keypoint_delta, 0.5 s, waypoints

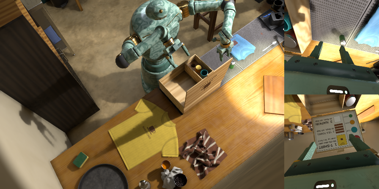R 57 1252 834, 50 67 -55, 74 -1 67, 109. L 377 1484 983, 11 98 -17, 81 1 58, 55. Base. Camera 1650, -13 89 44, 99 15 0

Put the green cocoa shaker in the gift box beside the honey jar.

R500500500 L570523508501499501501500500 B500500500
